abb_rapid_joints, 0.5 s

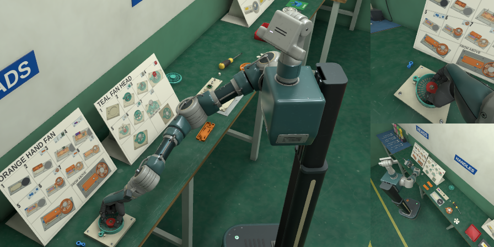R joints 61 -6 -85 55 20 -57 109, 657 210 23, 17 42 -89, 93 -38 0, 15, tips 16 28 124, 15 69 125, 7 46 62, -10 43 56, -22 41 51. Torso joints 717. Base. Camera 419 1184 1337, -2 -75 -66, -100 3 0
MoveAbsJ [61.2,-5.7,-84.6,54.6,20.3,-57.2,108.5], vmax, fine, tool0;
g_MoveTo 14.7;
Set_thumb [16.3,27.5,123.9];
Set_index [15.4,69.0,124.9];
Set_middle [6.6,45.6,62.5];
Set_ring [-10.2,43.0,56.3];
Set_little [-21.8,41.4,51.0];
Set_torso [716.6];
Set_base [0.0,0.0,0.0];

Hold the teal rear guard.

MoveAbsJ [61.2,-5.7,-84.5,54.8,20.6,-57.6,108.3], vmax, fine, tool0;
g_MoveTo 25.6;
Set_thumb [15.9,19.0,124.0];
Set_index [14.9,76.6,125.0];
Set_middle [6.6,45.1,65.4];
Set_ring [-10.3,42.0,58.3];
Set_little [-21.8,41.4,53.0];
Set_base [-0.1,-0.1,0.0];
